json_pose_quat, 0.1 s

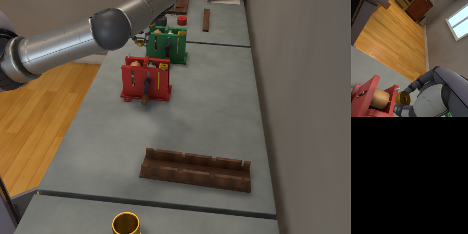R 480 -67 999, 0 0 -100, -48 88 0, 11, tips 13 22 104, 13 55 105, 6 38 53, -8 36 47. Base. Camera 33 -970 1515, 43 64 -64, 85 -53 4
{"arm": {"position": [0.480, -0.067, 0.999], "rotation": [0.002, -0.250, 0.968, -0.001], "gripper": 0.011, "thumb": [0.013, 0.022, 0.104], "index": [0.013, 0.055, 0.105], "middle": [0.006, 0.038, 0.053], "ring": [-0.008, 0.036, 0.047]}, "base": [0.000, 0.000, 0.000]}

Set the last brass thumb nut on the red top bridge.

{"arm": {"position": [0.462, -0.022, 0.990], "rotation": [0.002, -0.426, 0.905, -0.001], "gripper": 0.000, "thumb": [0.014, 0.037, 0.100], "index": [0.015, 0.042, 0.101]}}
